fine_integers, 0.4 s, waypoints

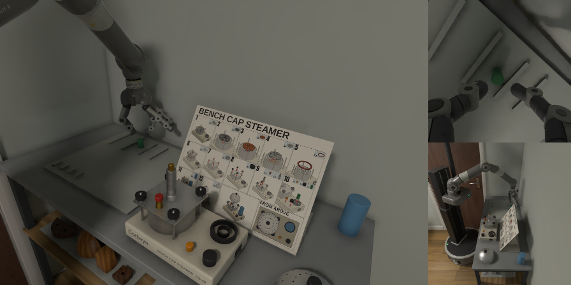R 578 443 892, 5 -3 -100, 89 -45 6, 33, tips 0 -30 176, 30 124 157, 0 27 178, -30 125 157. Base. Camera 282 -511 1342, 51 73 -45, 84 -54 7
57793,44271,89171,26366,16131,372,3321,0,-2956,17602,3034,12436,15698,0,2696,17785,-3034,12458,15686,0,0,0

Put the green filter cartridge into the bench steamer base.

57778,44360,85153,26378,16144,446,3390,0,-3000,17613,3034,12516,15639,0,2732,17795,-3034,12428,15680,0,-2,4
